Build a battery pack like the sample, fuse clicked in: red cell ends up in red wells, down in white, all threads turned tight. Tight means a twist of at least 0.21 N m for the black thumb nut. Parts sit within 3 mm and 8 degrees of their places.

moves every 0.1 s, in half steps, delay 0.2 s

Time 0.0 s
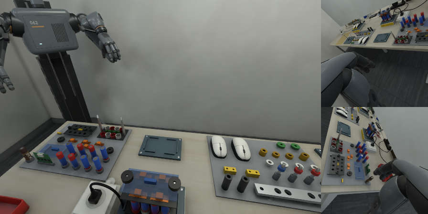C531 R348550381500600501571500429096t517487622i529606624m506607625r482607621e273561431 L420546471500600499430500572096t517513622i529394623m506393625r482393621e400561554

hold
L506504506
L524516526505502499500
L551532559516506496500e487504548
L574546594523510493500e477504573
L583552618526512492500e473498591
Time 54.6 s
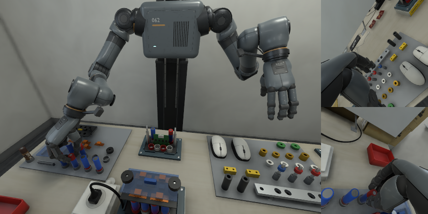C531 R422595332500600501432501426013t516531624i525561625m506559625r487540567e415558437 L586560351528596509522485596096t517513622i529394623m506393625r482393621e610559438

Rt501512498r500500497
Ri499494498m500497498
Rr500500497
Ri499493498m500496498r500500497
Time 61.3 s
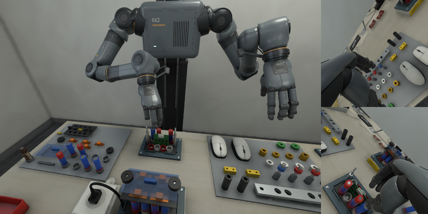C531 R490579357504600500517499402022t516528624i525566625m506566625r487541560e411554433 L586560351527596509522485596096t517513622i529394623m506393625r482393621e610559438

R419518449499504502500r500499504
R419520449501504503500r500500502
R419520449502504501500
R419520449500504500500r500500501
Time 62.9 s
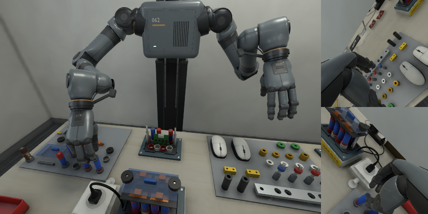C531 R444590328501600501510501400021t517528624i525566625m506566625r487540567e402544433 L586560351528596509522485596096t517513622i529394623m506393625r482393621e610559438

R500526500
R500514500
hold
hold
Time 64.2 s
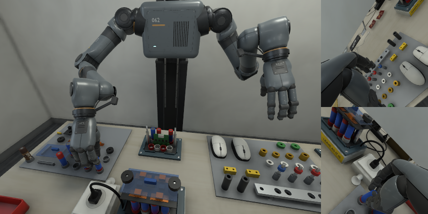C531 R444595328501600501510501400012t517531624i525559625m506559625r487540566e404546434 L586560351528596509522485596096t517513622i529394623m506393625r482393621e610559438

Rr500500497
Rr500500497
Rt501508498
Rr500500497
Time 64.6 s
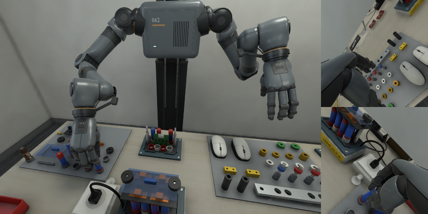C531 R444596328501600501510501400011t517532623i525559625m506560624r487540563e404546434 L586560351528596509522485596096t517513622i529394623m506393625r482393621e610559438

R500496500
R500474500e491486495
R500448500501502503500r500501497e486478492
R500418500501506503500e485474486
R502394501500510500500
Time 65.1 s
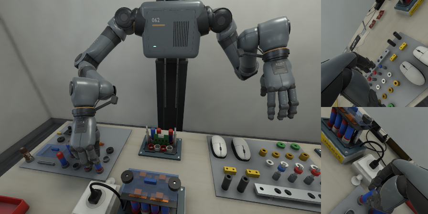C531 R444592328501600501509501400011t516532623i525559625m506560624r487540560e402544433 L586560351528596509522485596096t517513622i529394623m506393625r482393621e610559438

R504378500500510500500
R515378507500510500500t501510497i499494497m500496498r500501499
R547400523500512500500t502512497i499493497m500495498
R582430542500512500500r500501499
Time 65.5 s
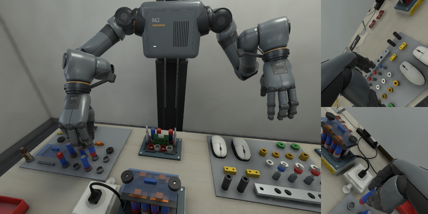C531 R445568328500600500503500400011t516532623i525559625m506560624r487541557e400537429 L586560351528596509522485596096t517513622i529394623m506393625r482393621e610559438

R605456554499512502500r500501500
R614474559499512502500
R615482560500512500500e545514452
R615484560502510501500
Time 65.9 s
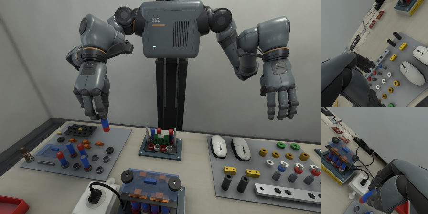C531 R463554338500600499493499400010t517533624i525559625m506559624r486543556e405539421 L586560351528596509522485596096t517513622i529394623m506393625r482393621e610559437

R615486560502510501500
R614494559500512500500
R599524553500512500500
R577562542500510500500
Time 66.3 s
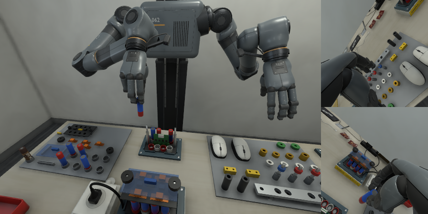C531 R488551352499600499485499401010t517533624i525559625m506559624r486543557e420543409 L586560351528596509522485596096t517513622i529394623m506393625r482393621e610559438

R544596524500510500500e521528512
R512616507500512500500e497526528
R497614501500510500500e491526534
R497598501500508500500e494522529
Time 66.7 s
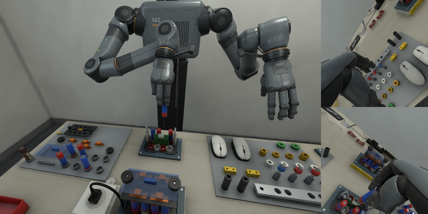C531 R502566359498600499476499403010t517533624i525559625m506559624r486543557e426549411 L586560351527596509522485596096t517513622i529394623m506393625r482393621e610559438

R499574502e497516521
R499554502501504498500e498512515
R500528500
R500508500500500500500
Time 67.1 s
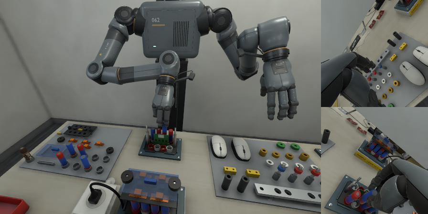C531 R501586360498600499471499404010t517533624i525559625m506559624r486543557e425552416 L586560351527596509522485596096t517513622i529394623m506393625r482393621e610559438

hold
hold
hold
hold
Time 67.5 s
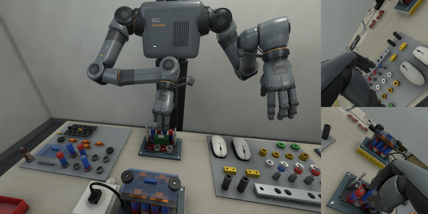C531 R501588360498600500470499405010t517533624i525559625m506559624r486543557e425553416 L586560351527596509522485596096t517513622i529394623m506393625r482393621e610559437

R498500499499504497500
R498504499499512495500
R498508499499512495500
R498510499
R500510500
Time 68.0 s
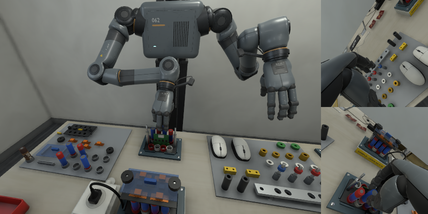C531 R501589360501600499465499406010t517533624i525559625m506559624r486543557e426554417 L586560351528596509522485596096t517513622i529394623m506393625r482393621e610559437

R500512500
R500512500
R499510502
R499510502
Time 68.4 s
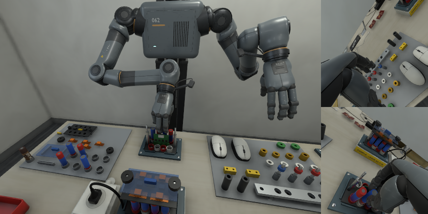C531 R501591360501600499464500407010t517533624i525559625m506559624r486543557e426555418 L586560351528596509522485596096t517513622i529394623m506393625r482393621e610559437

R500508500
hold
hold
Rt501511497m500496499
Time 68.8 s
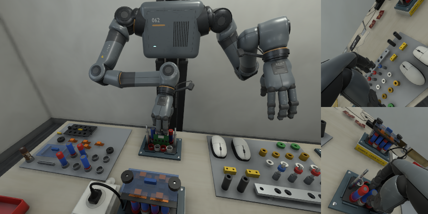C531 R501593360501600499464500407010t517533624i525559625m506559624r486543557e426555418 L586560351528596509522485596096t517513622i529394623m506393625r482393621e610559438

Rt500505498i500497499m500498499
Rt500499500i500501500m500501500
Ri500501500
Rt500498500i500502500m500502500
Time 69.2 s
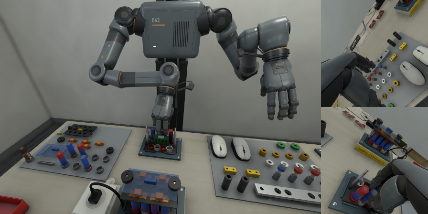C531 R501593360501600499464500407011t516532623i525559625m506560625r486543557e426555418 L586560351528596509522485596096t517513622i529394623m506393625r482393621e610559438

Rt500498500i500502500m500502500
Rt500496500i500504500m500504500
Rm500505500
Rt500498500m500505500
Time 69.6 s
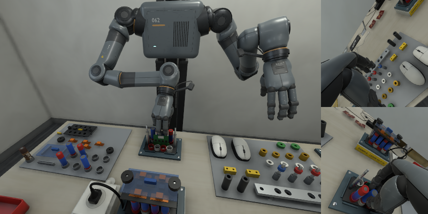C531 R501593360501600499464500407016t516530624i525561625m506561624r486543557e426555418 L586560351528596509522485596096t517513622i529394623m506393625r482393621e610559438

Ri500503500m500505500
R499500497m500504501
Ri500503500
hold
R499482497i500504501
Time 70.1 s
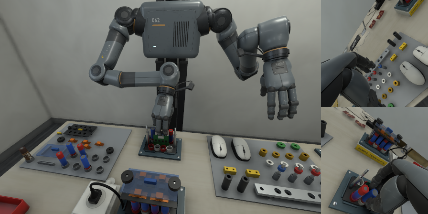C531 R501593360501600499464500407020t516527624i525563624m506565623r486543557e426555418 L586560351528596509522485596096t517513622i529394623m506393625r482393621e610559438

R498458499m500503502
R483438497m500500501r500499502e489484487
R463428492503500499500t500501500i500499500m500498500r500498506e473476491
R436448487r500497507e454476510
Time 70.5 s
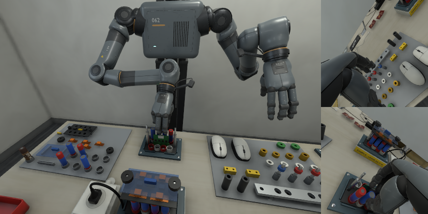C531 R501587359502600499464500407024t516527624i525567625m506568625r486543557e425553417 L586560351528596509522485596096t517513622i529394623m506393625r482393621e610559437

R410480483500498500500r500498506e434474532
R397504480r500500505e424472548
R395512481502498501500r500500503
R396516482
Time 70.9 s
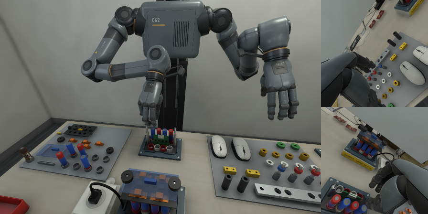C531 R485579356502600500465500406021t516528624i525565625m506566625r487540564e412547422 L586560351527596509522485596096t517513622i529394623m506393625r482393621e610559438

R397518480
R397518480500498500500e448460551
R397516480e450454547
R397516480500498500500
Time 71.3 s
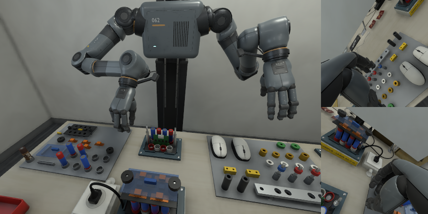C531 R462582351501600501466501406021t516528624i525565625m506566625r487540566e399540434 L586560351527596509522485596096t517513622i529394623m506393625r482393621e610559438

R397516480
R401516482
R405514483501498503500
R420512485
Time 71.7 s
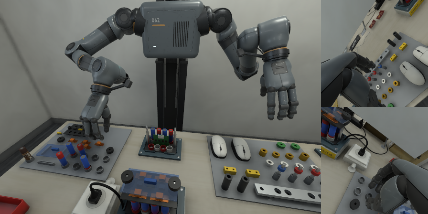C531 R440586347502600501467502406021t516528624i525565625m506566625r487540566e391531443 L586560351527596509522485596096t517513622i529394623m506393625r482393621e610559438

R442508488
R466506494e492484505
hold
R498500499
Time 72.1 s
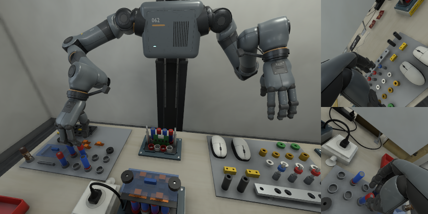C531 R424589343501600502468502405021t516528624i525565625m506566625r487540566e389527445 L586560351528596509522485596096t517513622i529394623m506393625r482393621e610559437

hold
hold
R502512501
R502526501498498499500
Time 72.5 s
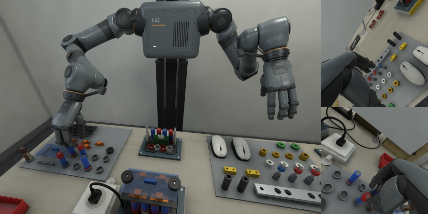C531 R424589343501600502468502405021t516528624i525565625m506566625r487540566e389527445 L586560351528596509522485596096t517513622i529394623m506393625r482393621e610559437

R502532501
R499528502
R500518500
hold
